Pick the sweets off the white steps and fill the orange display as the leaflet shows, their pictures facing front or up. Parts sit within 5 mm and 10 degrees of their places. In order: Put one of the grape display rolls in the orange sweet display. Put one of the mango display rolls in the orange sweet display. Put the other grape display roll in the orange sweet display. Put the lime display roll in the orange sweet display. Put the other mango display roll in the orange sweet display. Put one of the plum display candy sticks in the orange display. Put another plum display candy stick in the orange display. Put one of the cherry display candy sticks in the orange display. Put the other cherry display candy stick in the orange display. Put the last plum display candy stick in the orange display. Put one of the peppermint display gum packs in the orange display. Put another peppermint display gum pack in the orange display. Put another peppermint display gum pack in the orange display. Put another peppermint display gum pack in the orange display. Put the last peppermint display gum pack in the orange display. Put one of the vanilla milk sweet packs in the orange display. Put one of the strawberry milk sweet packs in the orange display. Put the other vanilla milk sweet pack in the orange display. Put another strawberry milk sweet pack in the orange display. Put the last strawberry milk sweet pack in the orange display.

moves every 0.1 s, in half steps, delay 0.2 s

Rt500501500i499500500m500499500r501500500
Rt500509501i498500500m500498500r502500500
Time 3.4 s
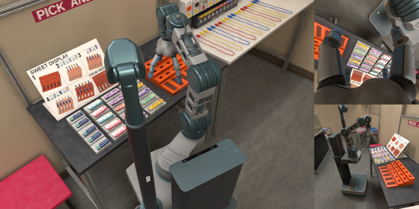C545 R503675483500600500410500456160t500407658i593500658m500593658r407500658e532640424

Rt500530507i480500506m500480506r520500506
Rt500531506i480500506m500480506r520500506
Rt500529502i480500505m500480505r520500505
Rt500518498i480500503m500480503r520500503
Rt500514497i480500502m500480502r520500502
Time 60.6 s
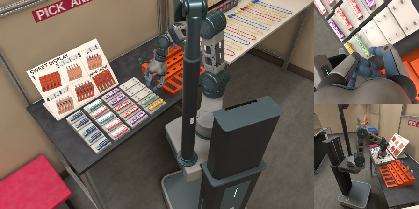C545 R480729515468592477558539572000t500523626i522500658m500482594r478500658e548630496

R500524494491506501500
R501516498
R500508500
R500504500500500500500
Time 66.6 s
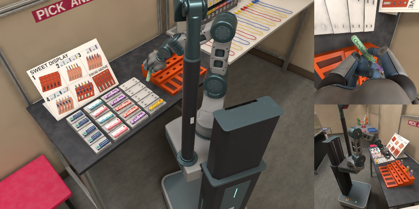C545 R479717542461578548508451587000t500523626i517500661m500482594r483500661e559629485

R503486529534482501500
R503486529534480501500
R503488531534480501500
R503486529534482501500e496508494
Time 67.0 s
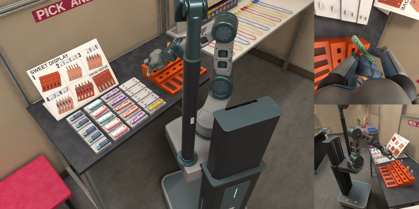C545 R479714548454565560497431573000t500523626i517500661m500482594r483500661e560629485

R503486529532482500500e496510494
R503486529532480500500e497508501
R501486530534480501500e495508507
R502490533534480501500e493510512
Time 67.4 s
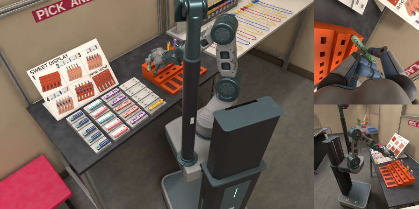C545 R479711555445550567488416553000t500523626i517500661m500482594r483500661e559630484

R503488529532480500500
R503494529530482499500
R498502527526486500500
R498512521517492500500
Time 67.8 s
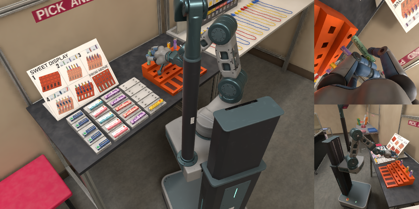C545 R479708561435534568481406530000t500523626i517500661m500482594r483500661e558632487

R497520512508496501500
R497518507502498501500
R497510503
hold
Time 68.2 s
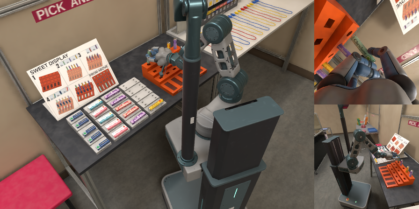C545 R478711565432527568480404518000t500523626i517500661m500482594r483500661e554634492

hold
R500500500
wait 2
R502504501501504503500
R503508499503506503500
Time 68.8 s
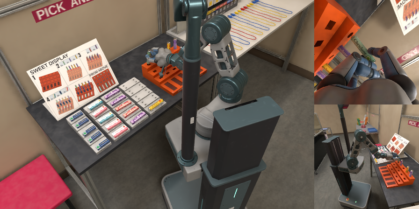C545 R478712565432527568480404518000t500523626i517500661m500482594r483500661e553635494

R501510498503506503500
R501508498503506503500
R503506499503506503500
R501506498
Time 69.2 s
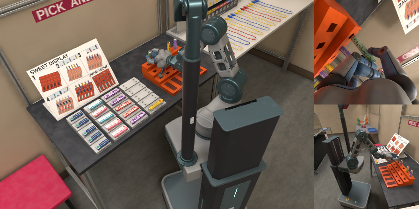C545 R479713565433525570483403518000t500523626i517500661m500482594r483500661e550636493

R501504498
R503502499
R504500500497500497500
R501500503492500493500
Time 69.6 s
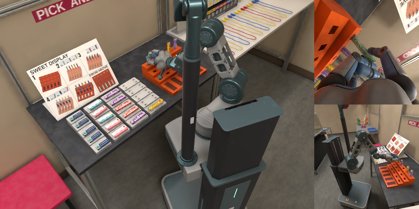C545 R479714565434523572484403517000t500523626i517500661m500482594r483500661e547638493

R493500508485500488500
R487502512481500482500
R483502515478500478500
R486504514478500480500
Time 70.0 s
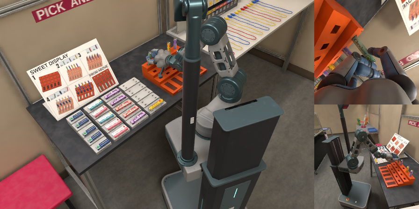C545 R478715566436532570478405524000t500523626i517500661m500482594r483500661e550636493

R490510509485498488500
R496518505
R499522502
R500520500
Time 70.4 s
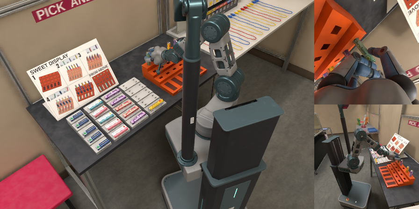C545 R476717568441547565468412534000t500523626i517500661m500482594r483500661e552633493

R500512500
hold
hold
hold
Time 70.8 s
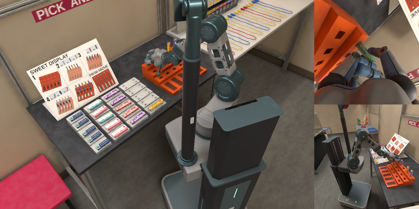C545 R476720568440547565468412534000t500523626i517500661m500482594r483500661e550635495

Ri508500500r492500500
hold
Rr492500500
Ri505500500
Ri501500498r499500498
hold
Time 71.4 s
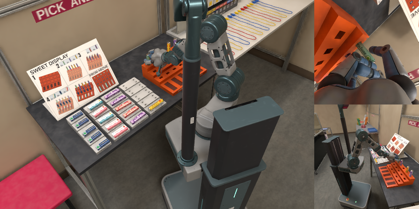C545 R476720568440547565468412534000t500523626i524500660m500482594r477500661e550635495

Ri499500498r501500498
hold
Ri500500499r500500499
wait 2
R509492488498502499500
R519484475494504500500
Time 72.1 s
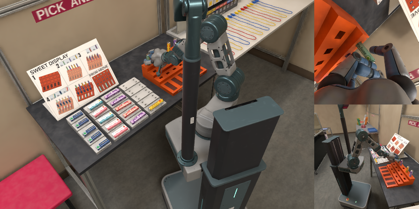C545 R476720568440547565468412534000t500523626i524500658m500482594r476500658e550635495

R521484468485510500500
R520488467476516501500
R511496466471520502500
R507502460470522501500
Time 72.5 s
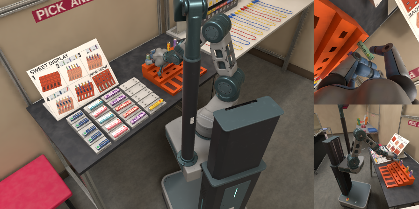C545 R479718564443550564469414540000t500523626i524500658m500482594r476500658e554632491

R504506458468524500500
R504508458468524500500
R504508458468522500500
R504508458468522500500
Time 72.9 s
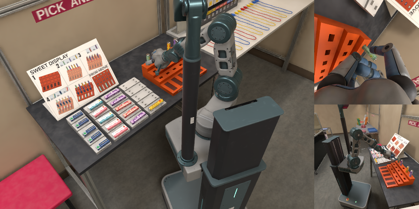C545 R481718556452563560478424561000t500523626i524500658m500482594r476500658e558630487

R504508458467522502500
R503508460467522502500
R505508461468522500500
R505508461468522500500
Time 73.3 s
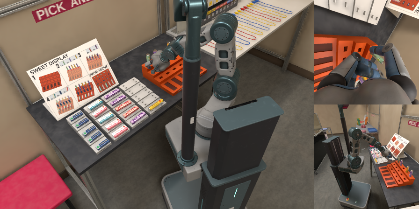C545 R482720547460576551490441580000t500523626i524500658m500482594r476500658e559630485

R504508458470522501500
R506510459470522501500
R505510461467522502500
R505508461467522502500
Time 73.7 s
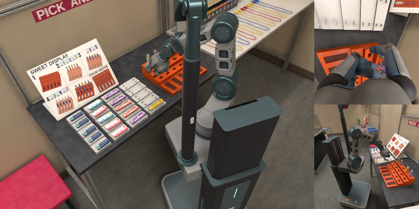C545 R484722538467586539504460592000t500523626i524500658m500482594r476500658e560629485

R505508461467522502500
R506510459468522500500
R506510459468522500500
R505510461467522502500
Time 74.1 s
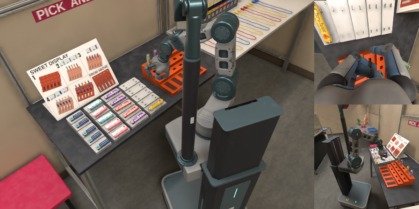C545 R485724529471593523520482596000t500523626i524500658m500482594r476500658e560629485

R505510461467522502500
R507510462467522502500
R506510459467522502500
R507510460467522502500
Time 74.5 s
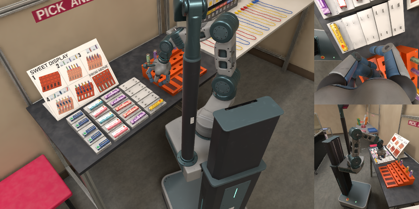C545 R486727521472596506535504593000t500523626i524500658m500482594r476500658e560629487

R507510460467522502500
R505510461467522502500
R505510461467522502500
R507512462469520503500
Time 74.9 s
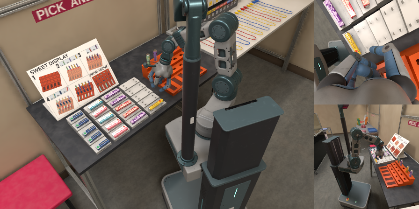C545 R487729512471595489550525583000t500523626i524500658m500482594r476500658e559630488

R506516468471518502500
R505522476474516500500
R501524486482512502500
R500524494491506501500
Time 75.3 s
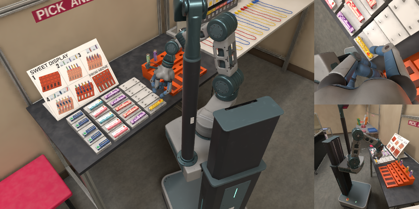C545 R488731504467591473561542567000t500523626i524500658m500482594r476500658e558631491

R501516498
R500510500
hold
hold
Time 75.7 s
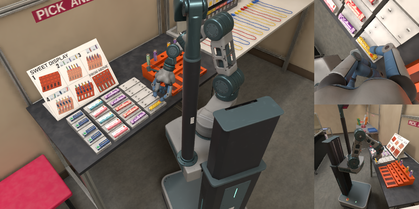C545 R489735501465588467564548560000t500523626i524500658m500482594r476500658e556632495

hold
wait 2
R497520501499502502500
R496540500
R497546501e479516520
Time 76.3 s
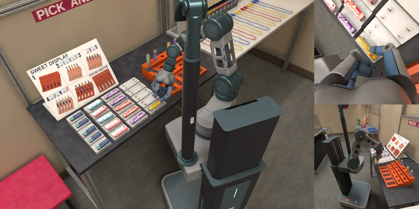C545 R489736501465588467564548560000t500523626i524500658m500482594r476500658e555632495

R498536499e483518515
R500520500
R500508500
hold
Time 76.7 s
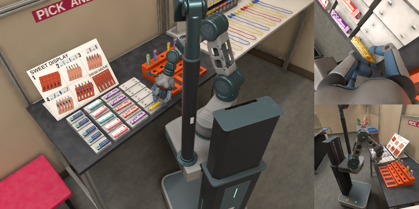C545 R488744501465588467564548560000t500523626i524500658m500482594r476500658e551635499

hold
Rt500508491
Rt500506493i492500500r508500500
Rt500505494
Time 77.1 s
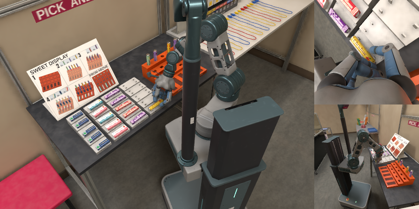C545 R488745501464588467564548560000t500523626i524500658m500482594r476500658e551636499

Ri492500500m500495500r508500500
Rt500505495i492500500r508500500
Ri492500500r508500500
hold
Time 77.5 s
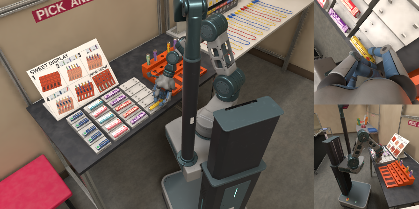C545 R488745501464588467564548560000t500523626i519500658m500482594r481500658e551636499

Ri490500498r510500498
Ri487500495r514500495
Ri484500493r518500491
Rr518500491
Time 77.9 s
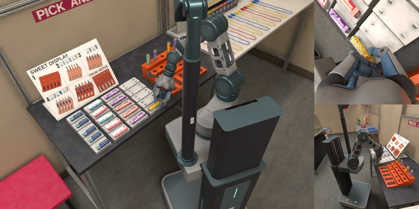C545 R488745502464588467564548560000t500523627i518500661m500482594r483500661e551635499

hold
hold
R500486500
R500468500
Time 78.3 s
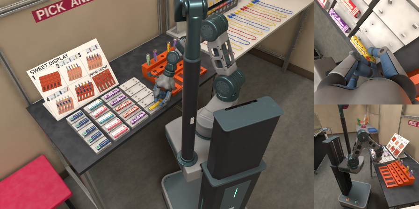C545 R488745502464588467564548560000t500523627i518500661m500482594r483500661e551636499

R498454499
R500452500
R500468500
R500486500
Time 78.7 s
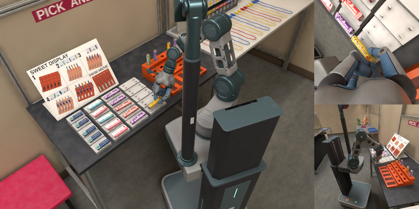C545 R488738501464588467564548560000t500523627i518500661m500482594r483500661e554634496

hold
hold
hold
R501492507504498500500
R501484513511494500500
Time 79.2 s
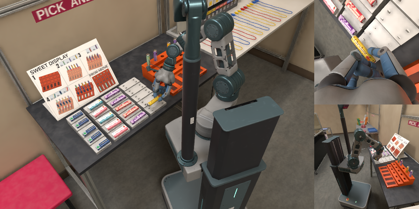C545 R488735501464588467564548560000t500523627i518500661m500482594r483500661e556633495

R504478523520488499500
R504476532526484500500
R506474539530482499500
R507474542534482501500
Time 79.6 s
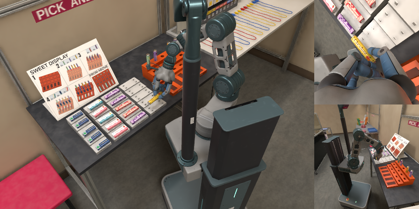C545 R488732504466590473562543566000t500523627i518500661m500482594r483500661e558632492

R506476543534480501500
R506476543535480499500
R506476545535482499500
R508478544535482499500
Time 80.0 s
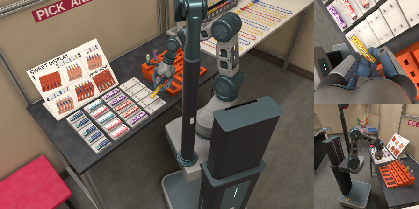C545 R490727513468594489551527581000t500523627i518500661m500482594r483500661e562630487

R510480545535480499500
R507482546535480499500
R507484548534482501500
R507484546534482501500
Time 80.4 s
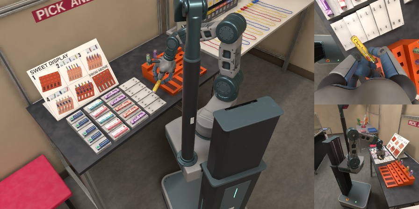C545 R491723523469595508539505592000t500523627i518500661m500482594r483500661e566629483

R509484547535482499500
R509486547535482499500
R509490549533482498500
R509490549534480501500
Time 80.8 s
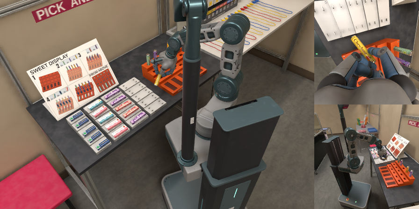C545 R493719534466590526526482595000t500523627i518500661m500482594r483500661e569629481

R509490549534480501500
R510490549534482501500
R510492549535482499500
R509492549535482499500
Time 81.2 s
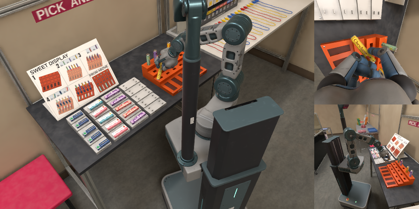C545 R494717544461582542513460591000t500523627i518500661m500482594r483500661e571629480

R509490549534482501500
R510490549534480501500
R510492549534480501500
R510490549534482501500
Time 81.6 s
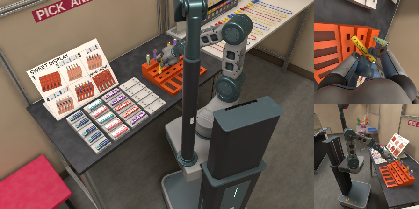C545 R496715555455570555501439579000t500523627i518500661m500482594r483500661e571629480

R510490549532482500500
R510490549532480500500
R509488549534480501500
R509486549534480501500
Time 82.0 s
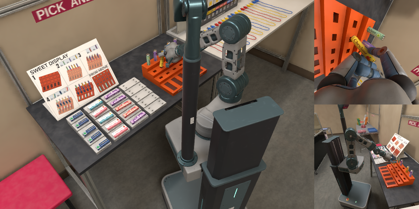C545 R498712565447556564491422562000t500523627i518500661m500482594r483500661e569629483

R510486551534480501500
R510486549534482501500
R507492546532482500500
R504500538526484500500
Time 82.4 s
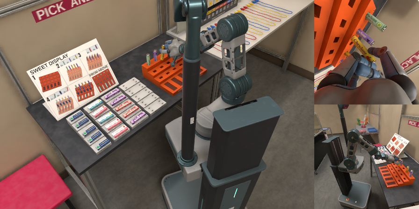C545 R499709576437540567484409539000t500523627i518500661m500482594r483500661e569632491

R502514527517490500500
R498520516
R495518507
R497510503
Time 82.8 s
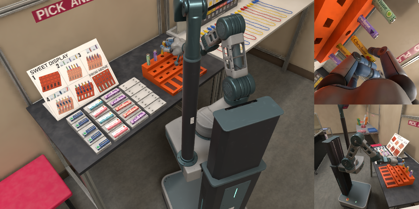C545 R500709584431528567480404520000t500523627i518500661m500482594r483500661e570638502

hold
hold
hold
hold
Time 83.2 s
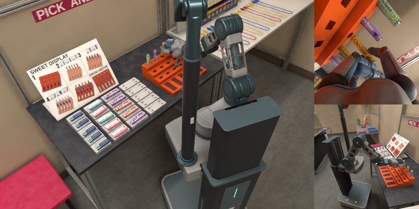C545 R500712585431527567481404519000t500523627i518500661m500482594r483500661e569640505

hold
R501504498503500503500
R503508499505502504500e501512503
R503510499505504504500
R501508498505504504500
R501510498
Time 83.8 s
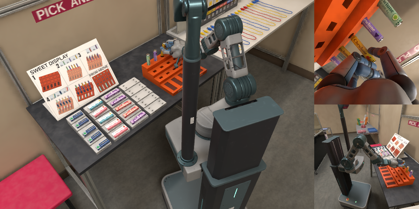C545 R500713585431525568483403518000t500523627i518500661m500482594r483500661e569641505

R501510498
hold
R501502496
R501500498497500497500
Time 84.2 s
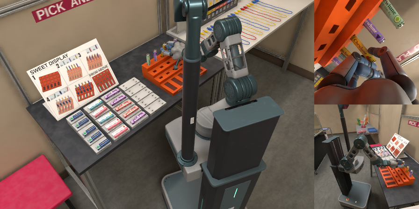C545 R500714585431523569484403516000t500523627i518500661m500482594r483500661e568643506

R500500500492500493500
R493500508485500488500
R488500515481500484500
R484502517478500480500
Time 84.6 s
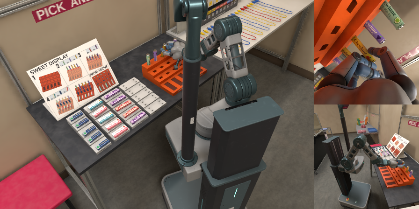C545 R500715584432527568481404520000t500523627i518500661m500482594r483500661e568641505

R485504516478500478500
R492510510486500486500
R496518505
R499522502
